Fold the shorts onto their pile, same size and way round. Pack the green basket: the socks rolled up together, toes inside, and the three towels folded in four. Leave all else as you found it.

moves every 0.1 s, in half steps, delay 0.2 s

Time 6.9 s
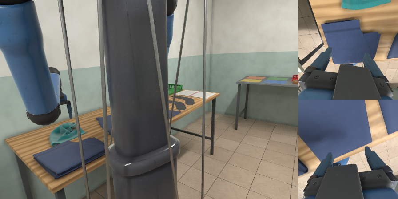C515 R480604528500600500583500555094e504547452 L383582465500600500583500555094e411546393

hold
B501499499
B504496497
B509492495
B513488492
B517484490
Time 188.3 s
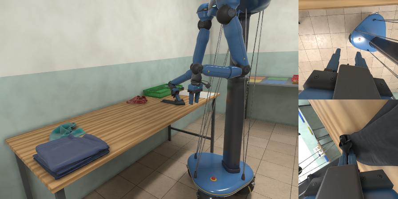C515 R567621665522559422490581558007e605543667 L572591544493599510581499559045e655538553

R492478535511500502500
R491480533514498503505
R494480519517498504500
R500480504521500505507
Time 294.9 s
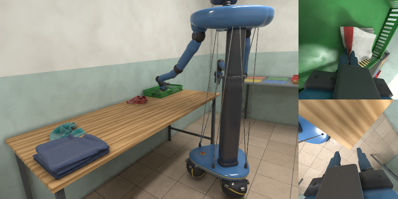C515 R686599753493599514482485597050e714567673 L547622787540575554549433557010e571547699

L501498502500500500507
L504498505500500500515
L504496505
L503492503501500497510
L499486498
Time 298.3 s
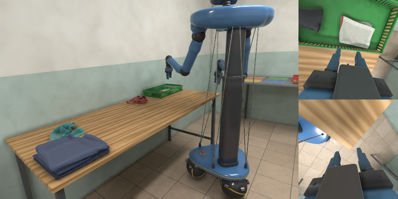C515 R686599753493599514482485597050e714567673 L554581778501597523563482575044e587554698

L503500501 B513490456
L506500504499500503500 B517488445
B518487441
B517487443
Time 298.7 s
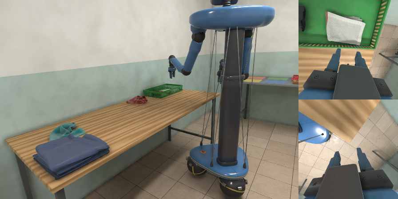C515 R698599754495599515491485598050e718567672 L569581791503597523570482569044e592554707

B514489453
B509493468
B503497486
hold
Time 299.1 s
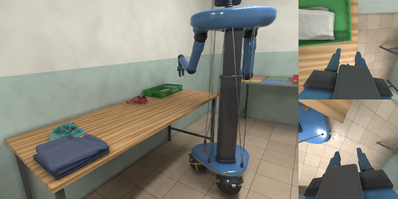C515 R722599756497599515508485599050e727567671 L601582815505598521581483556044e611554728

hold
hold
hold
hold
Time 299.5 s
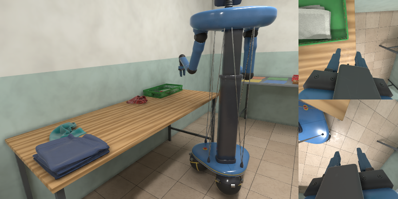C515 R721599755497599516508485598050e727567671 L600581814506597522581482556044e611554728

hold
hold
hold
hold
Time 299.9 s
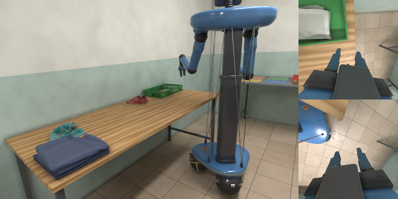C515 R722599755497599515508485599050e727567671 L601581814506597522581483556044e611554728

L496502500500496500500
L494504500499490498500
L492506501499484498500
L487506500499478498500
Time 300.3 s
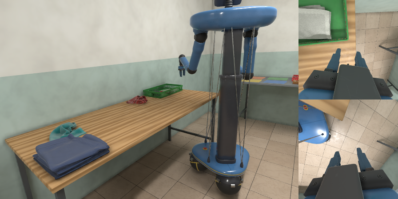C515 R722599755497599515508485598050e727567671 L600582814506597522579482559044e611554728

L483510500499474496500
L481512501499470496500
L479510501499468496500
L481510501499468496503
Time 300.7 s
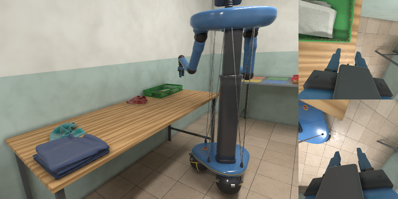C515 R722599755497599515508485598050e727567671 L597584814504598522568481571044e610554728

L481512501499466496500
L481512501498466494500
L481510501498466494500
L481510501499464496500
